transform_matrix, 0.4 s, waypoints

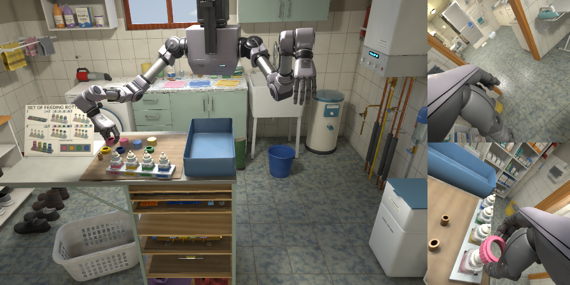R 515 -447 192, 0 0 -100, 25 97 0, 47, tips 14 14 124, 23 77 126, 5 76 125, -12 43 56, -28 40 50. L 593 425 471, 0 0 -100, -100 0 0, 96, tips 15 12 123, 26 -105 124, 5 -106 125, -16 -106 122, -40 -102 103. Base. Camera 1714 310 851, -87 -17 -47, -18 98 -3
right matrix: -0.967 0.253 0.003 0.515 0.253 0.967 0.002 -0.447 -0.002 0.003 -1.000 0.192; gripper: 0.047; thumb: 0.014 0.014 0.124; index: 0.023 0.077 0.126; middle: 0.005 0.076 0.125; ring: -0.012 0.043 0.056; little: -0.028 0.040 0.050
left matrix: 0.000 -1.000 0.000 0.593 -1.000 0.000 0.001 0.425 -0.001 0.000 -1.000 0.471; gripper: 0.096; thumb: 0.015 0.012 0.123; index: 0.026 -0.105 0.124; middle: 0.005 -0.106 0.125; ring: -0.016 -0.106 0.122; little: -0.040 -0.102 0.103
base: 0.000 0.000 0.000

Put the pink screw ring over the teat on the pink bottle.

right matrix: -0.984 0.176 -0.001 0.517 0.176 0.984 -0.002 -0.444 0.001 -0.003 -1.000 0.136; gripper: 0.033; thumb: 0.016 0.037 0.120; index: 0.022 0.066 0.123; middle: 0.005 0.064 0.122
left matrix: 0.000 -1.000 0.001 0.593 -1.000 0.000 0.000 0.425 0.000 -0.001 -1.000 0.471
